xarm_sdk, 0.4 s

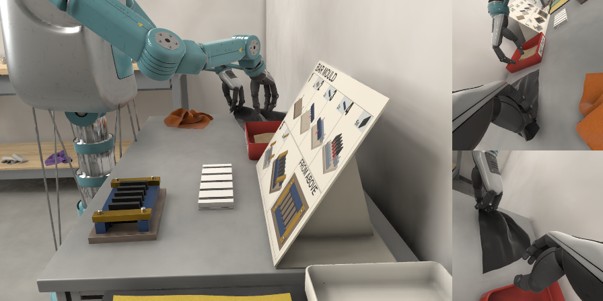R 549 -13 88, 0 0 -100, 68 73 0, 34, tips 15 22 124, 21 71 126, 4 72 125. L 458 183 43, -1 0 -100, -67 74 1, 0, tips 13 -48 120, 22 -47 123, 4 -54 125. Base. Camera 428 -1217 383, 0 94 -34, 100 -1 -3
right.set_servo_cartesian([548.7, -13.0, 88.1, -179.8, 0.0, 137.2])
right.set_gripper_position(304)
right.move_thumb(15.0, 22.1, 124.5)
right.move_index(21.2, 71.2, 125.8)
right.move_middle(3.8, 71.8, 125.4)
left.set_servo_cartesian([458.1, 183.4, 42.7, 179.6, -0.2, -137.6])
left.set_gripper_position(0)
left.move_thumb(13.3, -48.1, 120.0)
left.move_index(21.9, -47.3, 122.8)
left.move_middle(4.1, -54.2, 125.1)
base.move(0.0, 0.0, 0.0)

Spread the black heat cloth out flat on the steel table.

right.set_servo_cartesian([535.0, 27.4, 72.1, -180.0, -0.2, 144.7])
right.set_gripper_position(307)
right.move_thumb(15.2, 22.7, 124.5)
right.move_index(21.2, 71.3, 125.8)
right.move_middle(3.8, 72.3, 125.4)
left.set_servo_cartesian([442.1, 199.9, 45.4, 180.0, 0.0, -142.8])
left.move_thumb(18.6, -67.0, 110.0)
left.move_index(19.1, -34.0, 115.5)
left.move_middle(4.7, -43.4, 119.6)
base.move(0.0, -0.3, 0.0)
